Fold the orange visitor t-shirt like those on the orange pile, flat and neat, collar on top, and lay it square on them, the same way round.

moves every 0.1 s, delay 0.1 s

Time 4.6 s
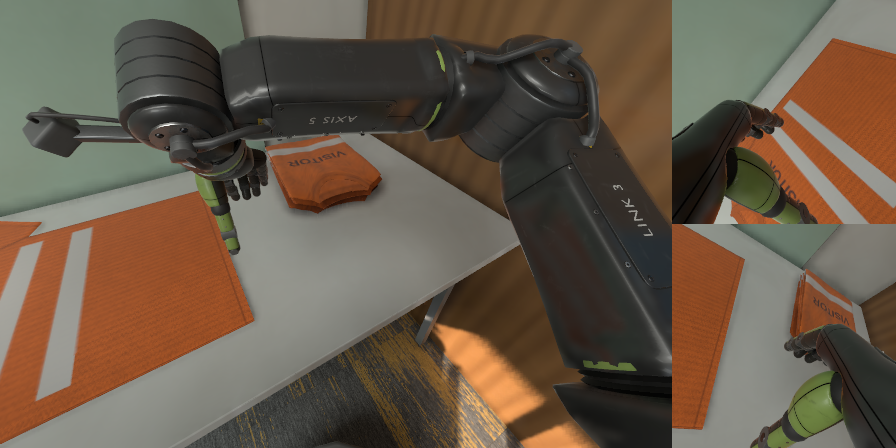C542 R466564323500600500480500598096t515488623i521606624m504606625r487607622l472604602e547522315 L375546290500600499521499402096t515512623i521394624m504394625r487393622l472396602e373540205 E488542

hold
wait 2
B500503502
B499510507
L500499499 B497520513
B496530519
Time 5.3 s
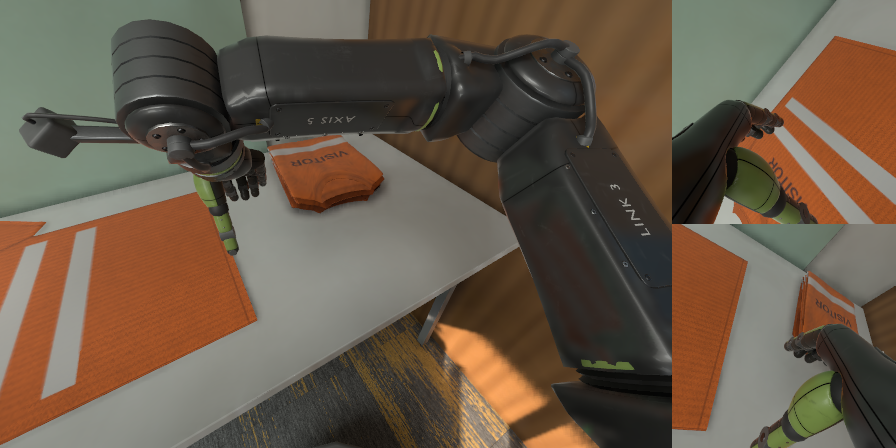C542 R466564322500600500480500598096t515488623i521606624m504606625r487607622l472604602e545522315 L375546289500600499521499402096t515512623i521394624m504394625r487393622l472396602e371540204 E488542

B495538524
B494545529
B493550533
B492554535
B491555536
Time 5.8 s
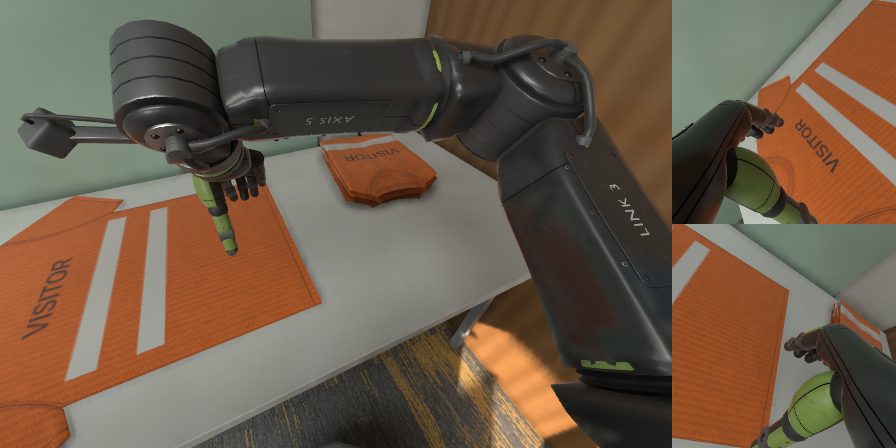C542 R466564322500600500480500598096t515488623i521606624m504606625r487607622l472604602e546522315 L375546289500600499521499402096t515512623i521394624m504394625r487393622l472396602e373540204 E488542

B491556537
B492555537
B493553534
B493548531
B494542528
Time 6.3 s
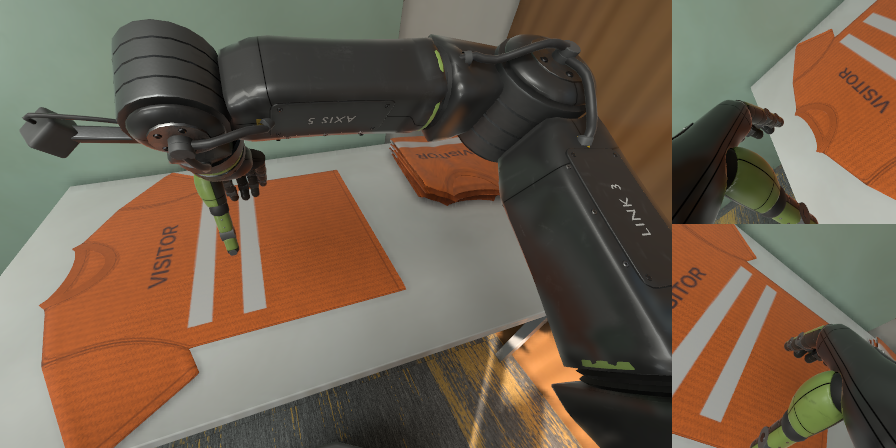C542 R467564323500600500480500598096t515488623i521606624m504606625r487607622l472604602e548522315 L376546290501600499521499402096t515512623i521394624m504394625r487393622l472396602e374540205 E488542

B495535523
B497527517
B498518511
B499508506
hold
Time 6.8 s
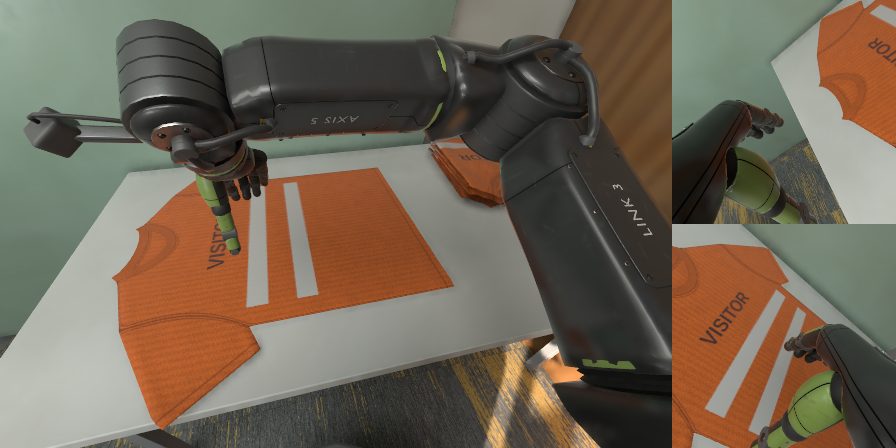C542 R467564323500600500480500598096t515488623i521606624m504606625r487607622l472604602e549522316 L376546290501600499521499402096t515512623i521394624m504394625r487393622l472396602e374539205 E488542

hold
hold
hold
hold
hold
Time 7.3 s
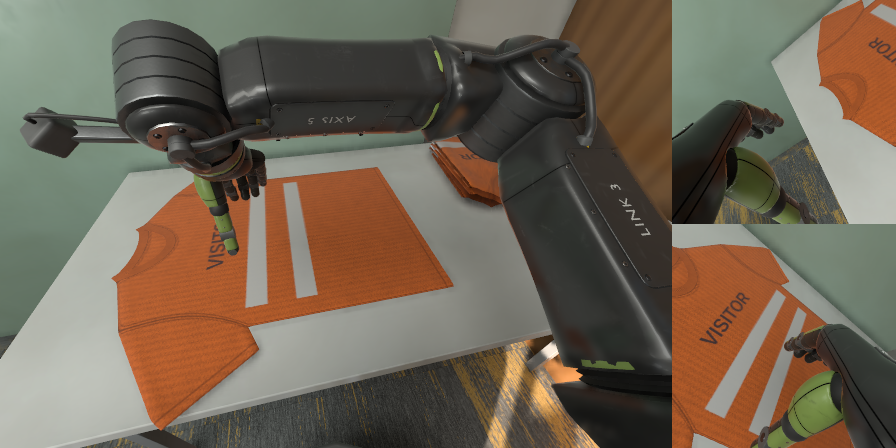C542 R466564323500600500480500598096t515488623i521606624m504606625r487607622l472604602e547522315 L375546290500600499521499402096t515512623i521394624m504394625r487393622l472396602e373540205 E488542

hold
hold
R501498500 L501497500
R501492499e498493500 L501492499e500495500
R501484499e498484500 L501484499e499487500
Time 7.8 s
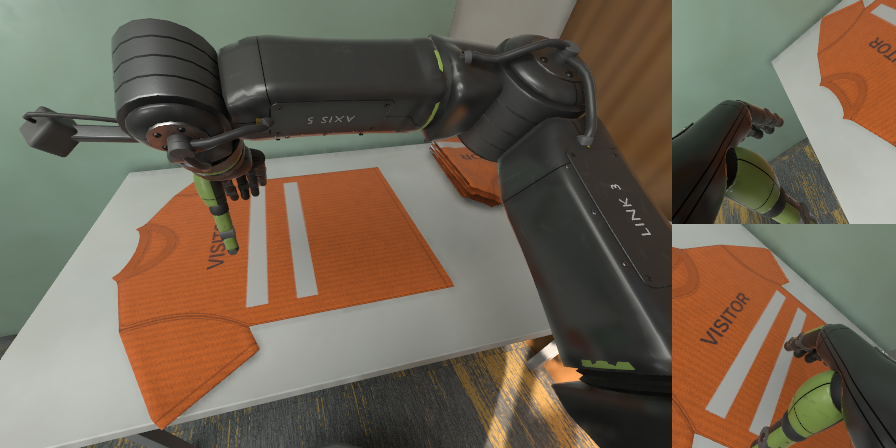C542 R466564323500600500480500598096t515488623i521606624m504606625r487607622l472604602e547522315 L375546290501600499521499402096t515512623i521394624m504394625r487393622l472396602e373539204 E488542

R501477499e498477499 L501476500e500479500
R501474500e498476499 L502473500e501474500
R501473500e498477499 L502473500e501475499
R502476499e498478499 L501475499e500478500
R502481499e499480500 L501480499e499484501
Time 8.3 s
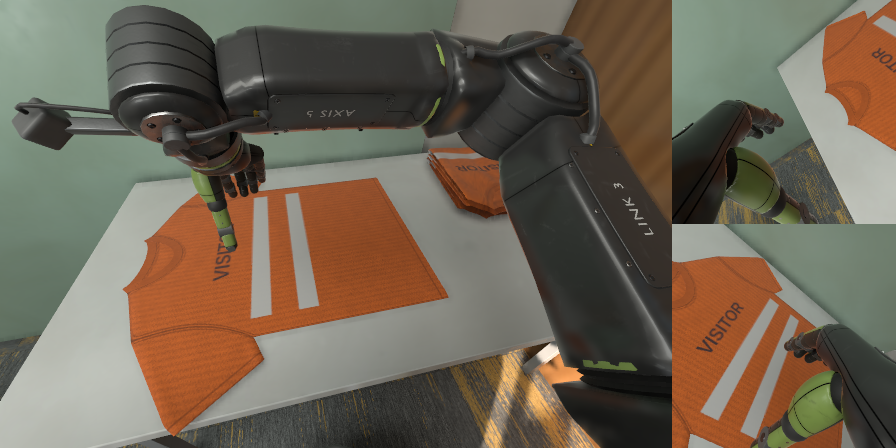C542 R466562322500600500480500598096t515488623i521606624m504606625r487607622l472604602e546521315 L375544290500600499521499402096t515512623i521394624m504394625r487393622l472396602e373538204 E488542

R501487499e498484501 L501486499e497491502
hold
hold
hold
hold
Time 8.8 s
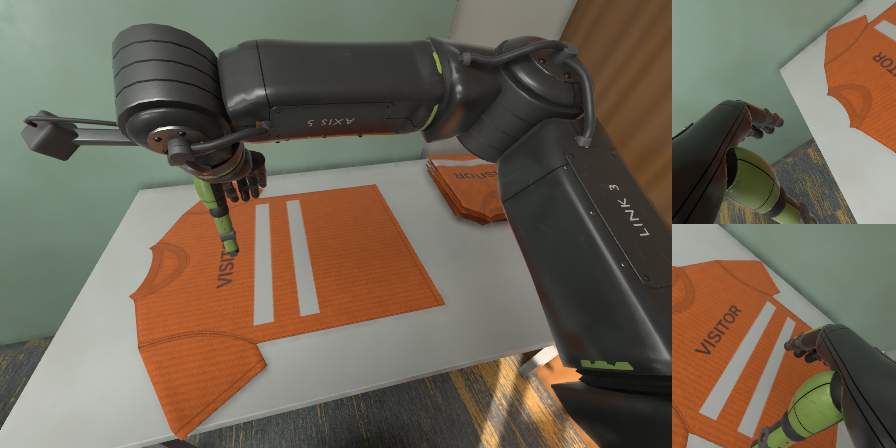C542 R466564322500600500480500598096t515488623i521606624m504606625r487607622l472604602e547522315 L375546290500600499521499402096t515512623i521394624m504394625r487393622l472396602e373540205 E488542

hold
E504505
E520523
E539546
E549557
